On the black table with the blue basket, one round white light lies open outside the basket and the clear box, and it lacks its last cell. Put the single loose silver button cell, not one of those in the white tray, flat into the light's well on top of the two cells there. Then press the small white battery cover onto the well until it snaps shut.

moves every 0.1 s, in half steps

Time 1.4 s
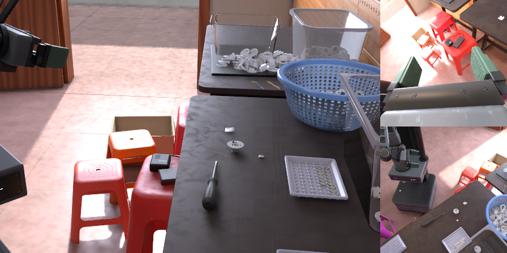C525 R434565476549535580581515444094e346509478

R500500500500500500460
R522506501500504500460
R556514501500510500460
R588524503498520502461
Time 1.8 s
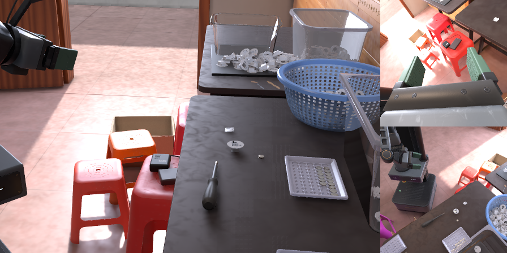C525 R442567476553535577578515440076e349509475

R606528503494528501500
R613530502492534501500
R613530500492538501500
R609530501492540503500
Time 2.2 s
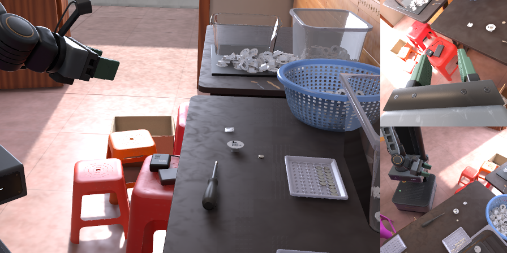C525 R465574477569540560561511422050e361508469

R605530501489540505500
R597530498489540507500
R595530498489540509500
R593528498491538511500
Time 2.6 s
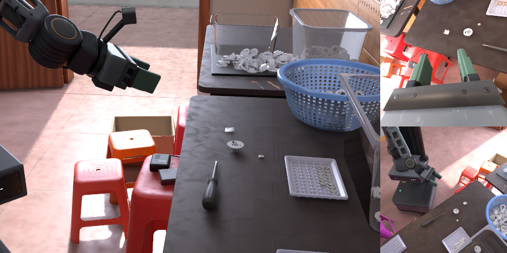C525 R486580477580548536537507407050e373509467

R593528498491538511500
R591530497493540511500
R589530495492540513500
R590530493494538513500
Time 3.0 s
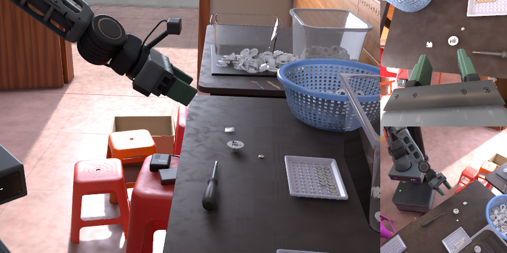C525 R505587476582557510510503401050e389514470

R590532491497538512500
R590534489497540510500
R593538485497540508500
R585538482497536506500
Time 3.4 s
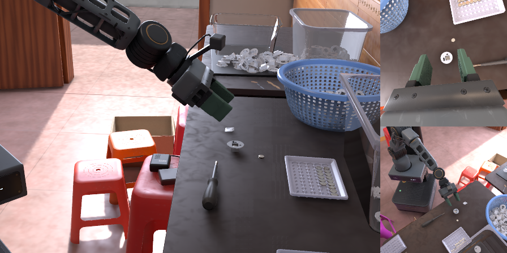C525 R524595474577562487482501402050e407524474

R569540480499532506500
R544528483501522504500
hold
R504498497
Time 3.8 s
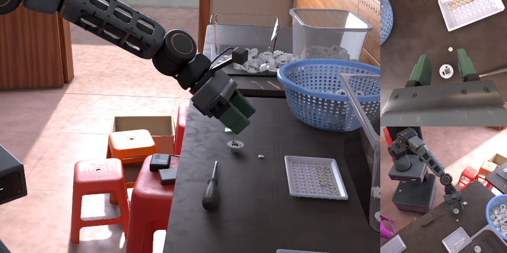C525 R531600472573564477470500405050e417534476

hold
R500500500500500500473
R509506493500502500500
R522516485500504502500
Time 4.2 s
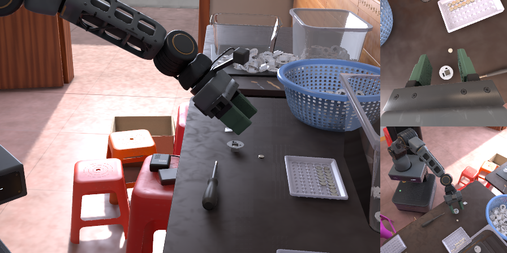C525 R533601471573565477469500405050e418535475

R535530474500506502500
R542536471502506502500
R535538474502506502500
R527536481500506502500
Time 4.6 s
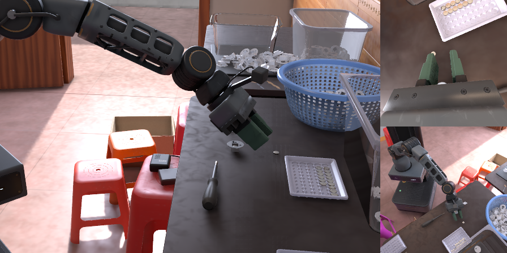C525 R540609466570566474465500406023e425544474

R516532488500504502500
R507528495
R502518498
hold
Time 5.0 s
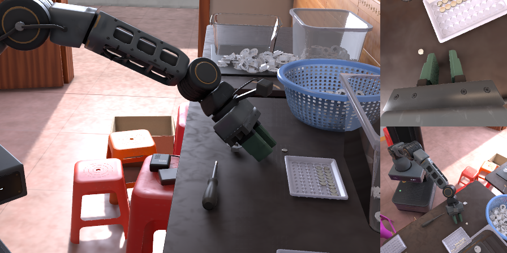C525 R542614464569567473464500407023e428549474

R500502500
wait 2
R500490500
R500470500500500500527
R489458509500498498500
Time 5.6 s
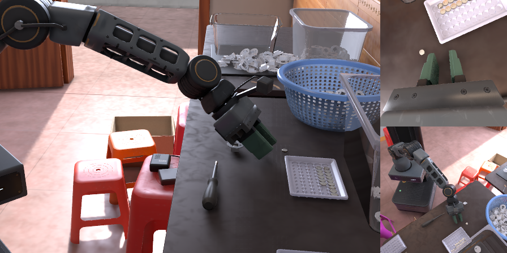C525 R542611464569567473464500407023e427548474

R471464523499496496500
R460478531499496496500
R458490531499496496500
R471498523
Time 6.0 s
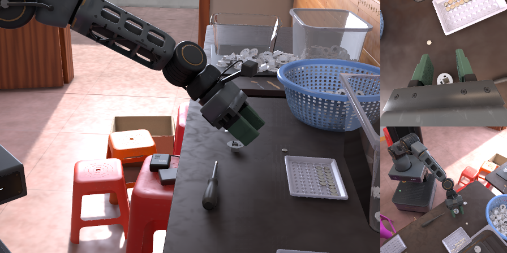C525 R535606470572564474466500406049e421539476

R487500510
hold
hold
R504500500500500500473
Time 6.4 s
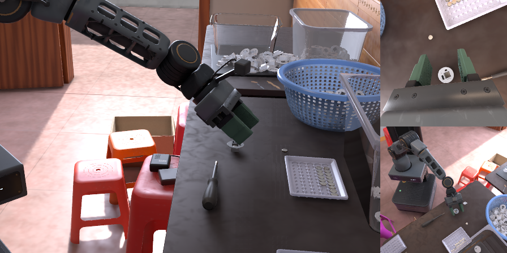C525 R533606471572564474467500406050e420538476

R526504499
R552506500
R572512501
R582512502
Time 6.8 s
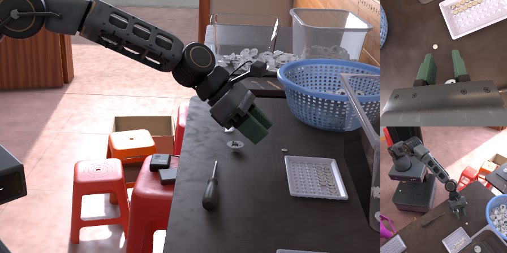C525 R543607471572564474467500406027e426547477

R572518501
R552524500
R528524500
R510524499
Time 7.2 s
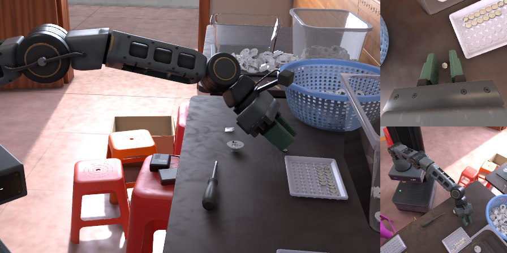C525 R554612472572565474467500406023e434567477

R500512500
R500506500
hold
hold
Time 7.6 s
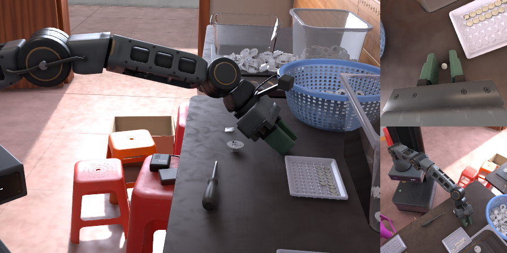C525 R554614472572564474467500406023e435568477

R500504500
hold
R500506500
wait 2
R502502500
R504498500500498500496
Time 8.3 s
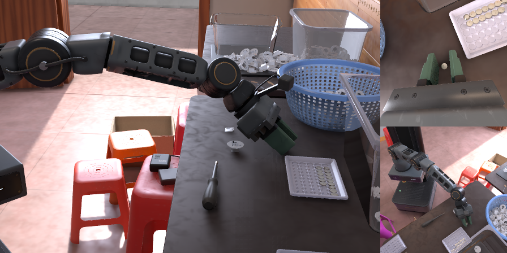C525 R554614472572564474467500406023e435568477

hold
hold
hold
R500498500500500500496
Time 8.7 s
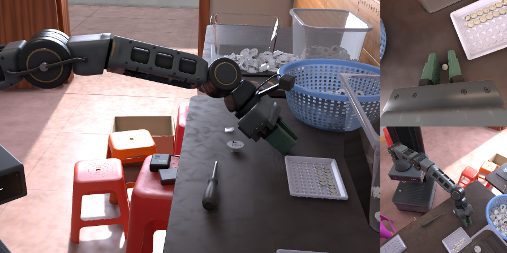C525 R555614472573564475467500405016e435569477

hold
R500498500500500500496
hold
R500500500500500500497
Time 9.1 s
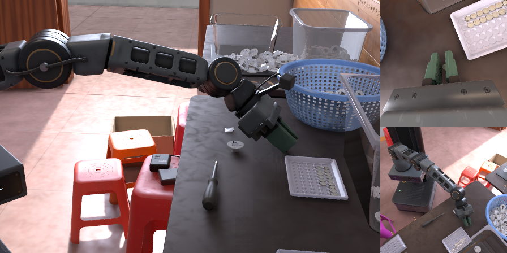C525 R555613472573564475467500405011e435569477

hold
R498498500
R486484502500502500500
R469470504
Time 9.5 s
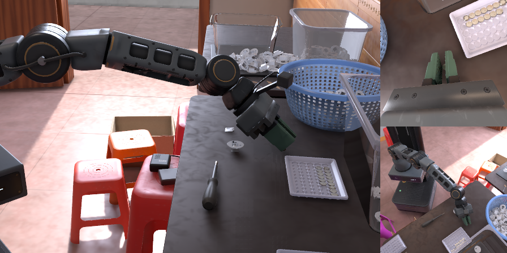C525 R553611472572564474467500406011e434566477

R444470511502506500500
R424482515502510500500
R423492517500508500500
R438500512500506502500
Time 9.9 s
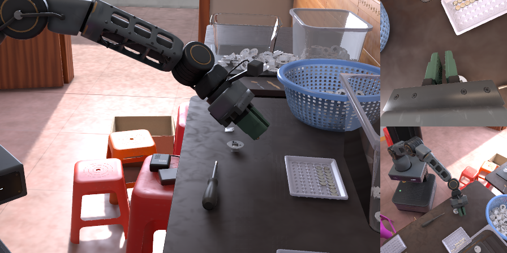C525 R539607475571564471462500407011e425546479

R465504506
hold
hold
hold
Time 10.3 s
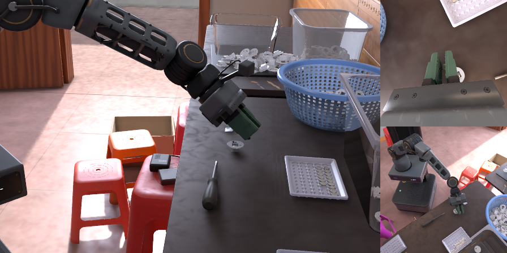C525 R536608476571564470461500408011e423542479

R483500492
R468502484
R468506484
R477514489
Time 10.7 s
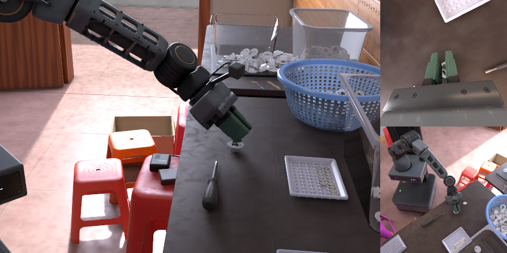C525 R530609473571564470461500408011e420538478

R489512495
hold
hold
R498500500
R498502500
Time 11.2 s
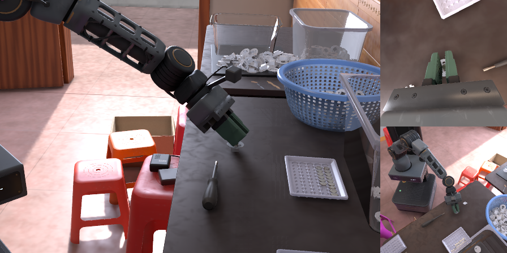C525 R529610472571564470461500408011e419537478

R498504500
R500506500
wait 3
R500500500500500500507
hold
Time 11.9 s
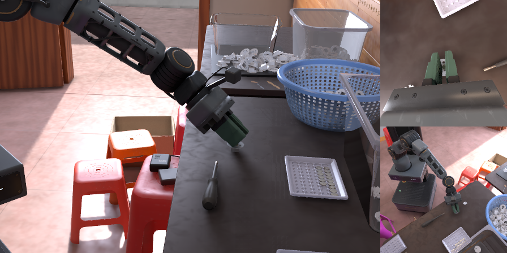C525 R529610472571564470461500408011e420537478

hold
hold
R500498500500500500515
R500490500
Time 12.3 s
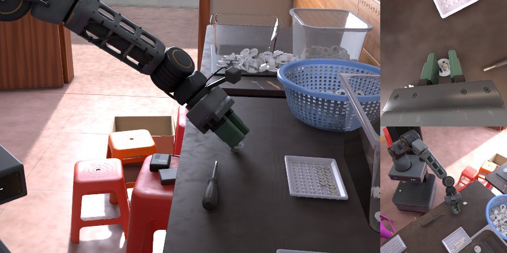C525 R529610473571564470461500408026e419537478

R498482500
R498484500
hold
hold
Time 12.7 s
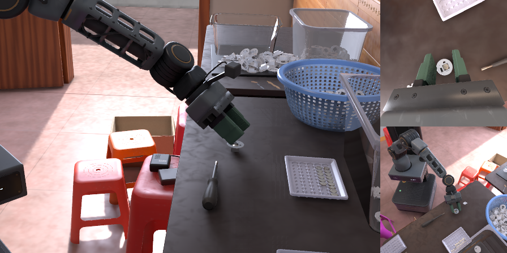C525 R529608473571564470461500408033e419536478

R500500530498490498500
R498502562497478496500
R498504584495470495500
R497506586493466495500
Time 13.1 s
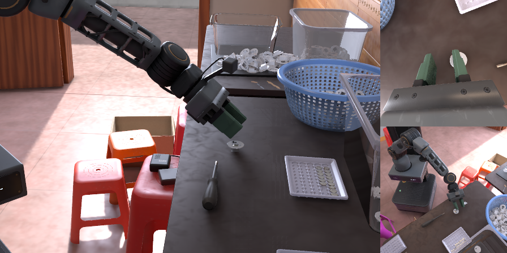C525 R529608483576562478474498403033e418536481

R496512578495468495500
R496520564497474496500
R498524534498486498500
R500526514
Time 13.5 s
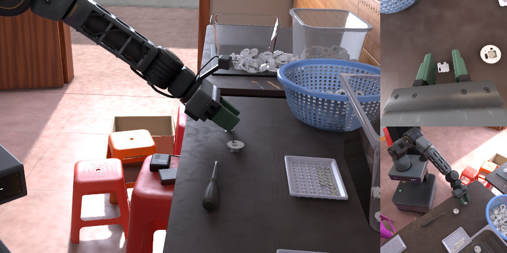C525 R528612497580559491492495400033e418537484

hold
R500506498
hold
hold
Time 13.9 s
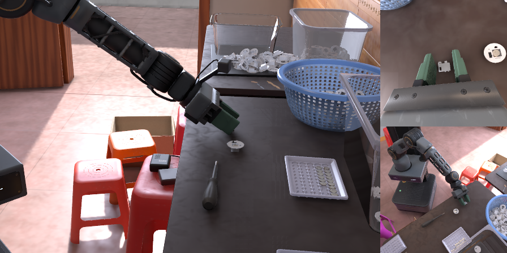C525 R528613497580559491492496400033e418537484

R502502500
R504500502500500502496
hold
hold
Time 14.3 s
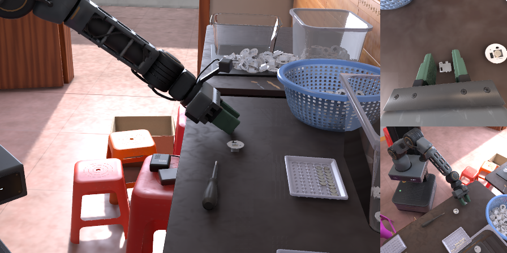C525 R529613497580559491492496400032e418538484

hold
hold
R500500498500502500496
hold
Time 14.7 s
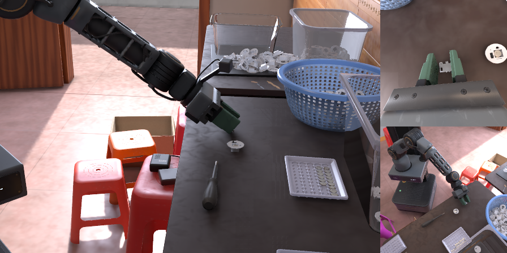C525 R529613497580560491492496400025e418538485

R500500500498500500496
hold
R500500500500500500496
hold
hold
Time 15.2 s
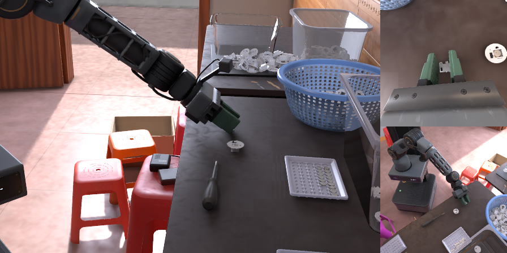C525 R529613497580559491492495400022e419538485

R500496496
R502480486502498500500
R505466472503498504500
R507470459503498508500
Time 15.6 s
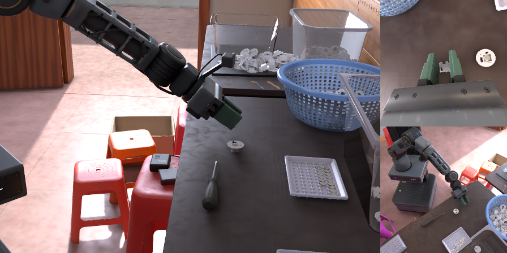C525 R529609493578561492493497400022e418536483

R508484451505498509500
R508494449505498509500
R508498453505498509500
R504502470
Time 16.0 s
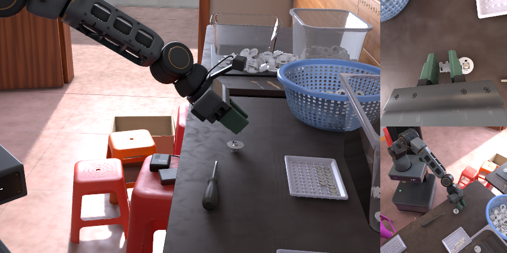C525 R531608483574567496494500400022e418535477

hold
R500500500
hold
hold
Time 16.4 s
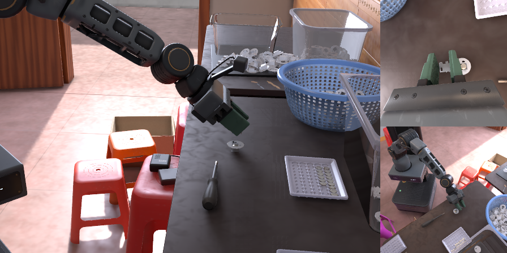C525 R531608483574567496494500400022e418536476

R497498479
R495498461
R495502457
R496510467
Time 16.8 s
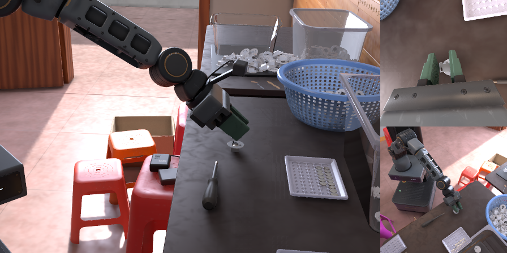C525 R530608476574567496494500400022e418535474

R498508482
hold
hold
hold
R500502500
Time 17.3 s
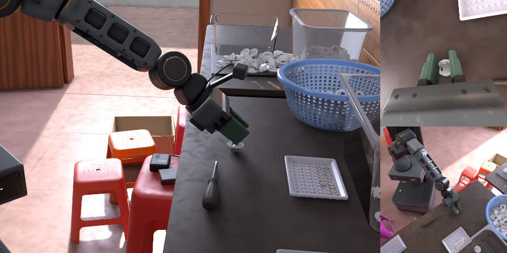C525 R530609474574567496494500400022e418535473

R498506500500498500500
R498508500
R500508500
R500506502
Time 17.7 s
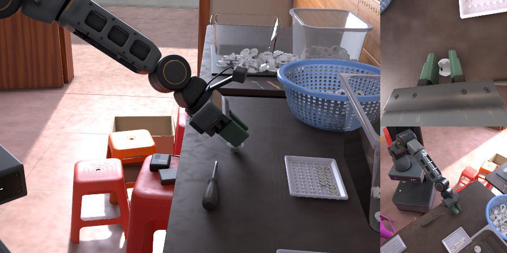C525 R530610474574567496495500400022e418535473

hold
hold
hold
R500498498500500500510
R500498498500500500507
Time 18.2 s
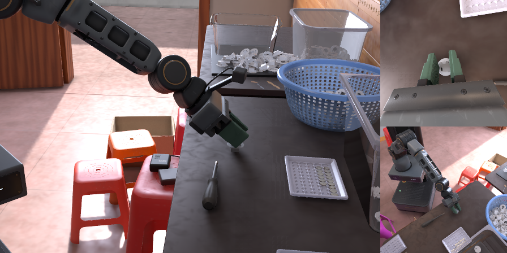C525 R530610474574567496495500400022e418535473

R500500500
hold
hold
hold
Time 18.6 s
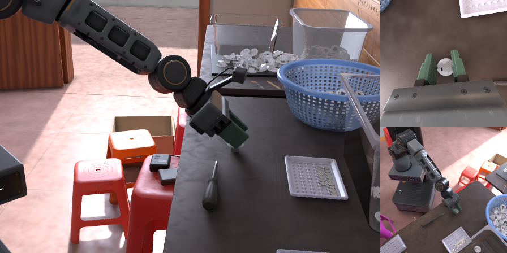C525 R530611474574567496495500400029e418535473

R500494500
R500488500
R500486500
hold
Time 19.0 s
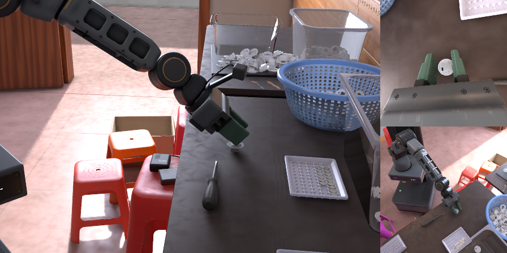C525 R530609475574567496495500400029e418535473

hold
hold
R500500496500504500500
R501500492500508500471
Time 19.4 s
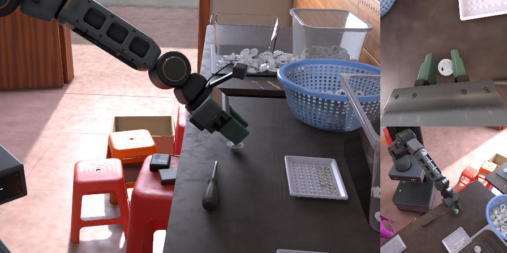C525 R530608474574567496494500400029e418535473

hold
hold
hold
hold
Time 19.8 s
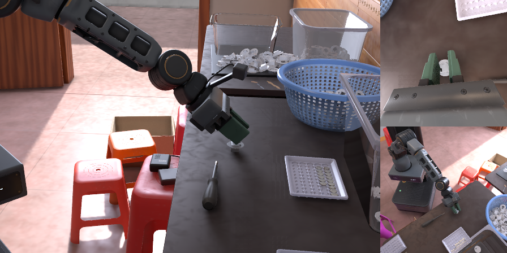C525 R530608474574567494491500400014e418535473

hold
hold
hold
hold
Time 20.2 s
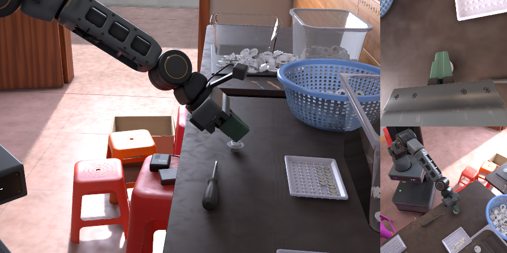C525 R530608474574567494491500400000e418535473

R498506500
R498512500
R500512500
hold
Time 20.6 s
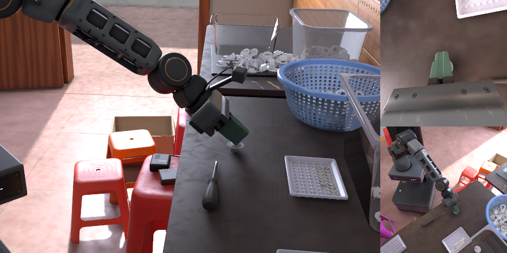C525 R530610474574567494492500400000e418535473

hold
R500508500
R500514500
R500520500
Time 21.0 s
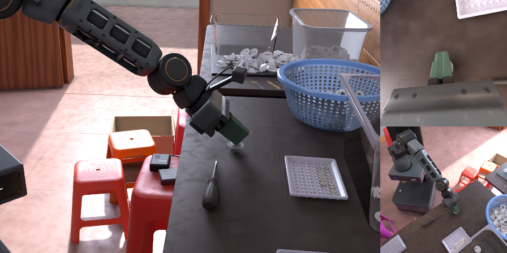C525 R530610474575566494492500400000e418535473

R498524500
R498524498
R498522498
R500514498
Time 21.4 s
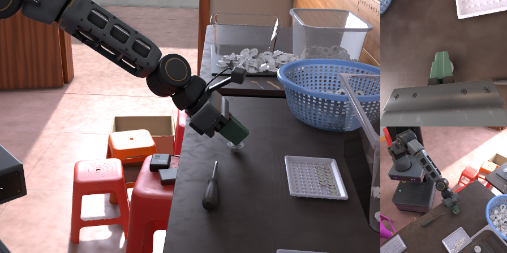C525 R530610474575566494492500400000e419536473

R500504500
R500502500
hold
hold
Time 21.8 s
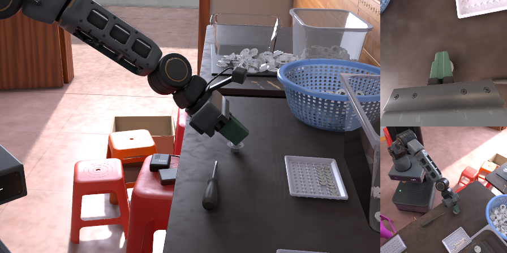C525 R530610474574567494492500400000e418535473

R500494498
R498480500500500500540
R492460499500500498540
R482444502500500498540
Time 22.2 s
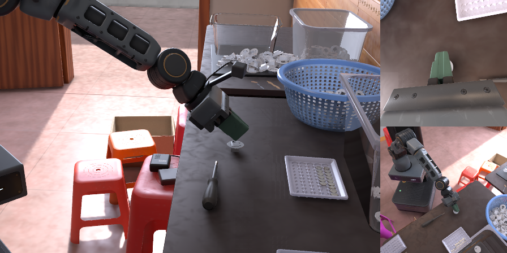C525 R529606474574567494492500400000e416533473

R463434503500500498540
R445434505498500498540
R441444505498500498540
R451462504500500498540
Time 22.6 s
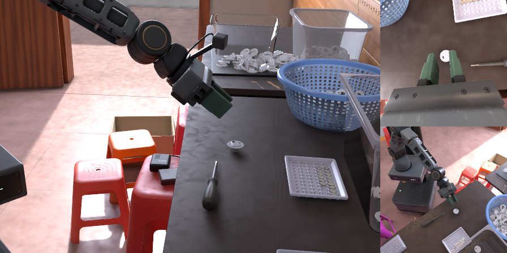C525 R519593474576565493492500400027e405523473

R473482503500500500533
hold
hold
hold
